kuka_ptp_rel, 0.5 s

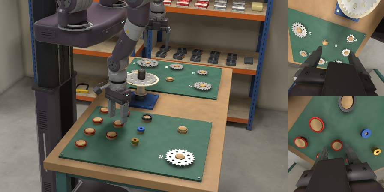R joints 14 51 43 111 -1 -25 -78, 255 -236 39, 1 1 -100, 90 -43 1, 57. L joints 6 13 39 131 -1 -4 -84, 264 211 197, 1 0 -100, -98 -20 -1, 88. Torso joints 912. Base. Camera 774 -1560 793, -27 86 -42, 95 32 4

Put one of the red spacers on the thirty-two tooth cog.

R: PTP_REL {A1 -0.94, A2 2.01, A3 -0.14, A4 -2.12, A5 1.24, A6 0.40, A7 -0.21}
L: PTP_REL {A1 -0.03, A2 0.03, A3 -0.01, A4 -0.06, A5 0.09, A6 0.05, A7 -0.05}
